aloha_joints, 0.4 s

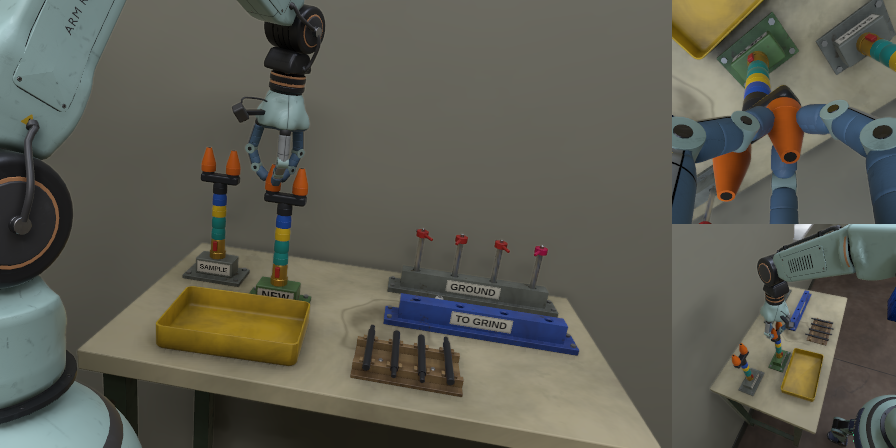R joints 22 18 95 9 60 -49, 473 -164 249, 7 8 -99, 92 38 10, 17, tips 0 -16 145, 15 9 145, -14 8 145. Torso joints 303. Base. Camera -429 -356 469, 95 8 -31, 11 -99 10
[0.390, 0.311, 1.663, 0.162, 1.041, -0.859, 0.12, 0.000, -0.016, 0.145, 0.015, 0.009, 0.145, -0.014, 0.008, 0.145, 0.303, 0.000, 0.000, 0.000]

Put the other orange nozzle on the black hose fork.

[0.391, 0.304, 1.657, 0.161, 1.054, -0.857, 0.15, 0.000, -0.019, 0.145, 0.018, 0.011, 0.145, -0.017, 0.010, 0.145, 0.304, 0.000, 0.000, 0.000]
